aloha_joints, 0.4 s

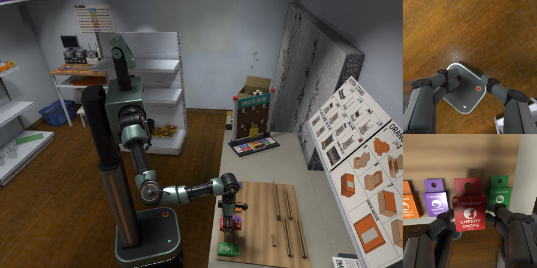R joints 5 56 89 52 -95 110, 427 -547 888, -2 -6 -100, -36 -93 6, 50, tips 0 -34 145, 12 33 146, -12 33 146. L joints -54 10 133 0 -99 -142, 53 292 771, -34 14 -93, 82 52 -22, 39, tips 0 29 146, 12 -28 146, -12 -28 147. Torso joints 742. Base. Camera 171 -1271 1878, 17 82 -55, 98 -22 -3
[-0.951, 0.173, 2.319, 0.001, -1.721, -2.486, 0.31, 0.000, 0.029, 0.146, 0.012, -0.028, 0.146, -0.012, -0.028, 0.147, 0.084, 0.977, 1.557, 0.916, -1.665, 1.919, 0.40, 0.000, -0.034, 0.145, 0.012, 0.033, 0.146, -0.012, 0.033, 0.146, 0.742, 0.000, 0.000, 0.000]

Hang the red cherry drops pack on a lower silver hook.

[-0.951, 0.174, 2.319, 0.002, -1.720, -2.485, 0.31, 0.000, 0.029, 0.146, 0.012, -0.028, 0.146, -0.012, -0.028, 0.147, 0.096, 0.968, 1.557, 0.970, -1.681, 1.863, 0.28, 0.000, -0.017, 0.141, 0.012, 0.021, 0.144, -0.012, 0.021, 0.144, 0.742, 0.000, 0.000, 0.000]
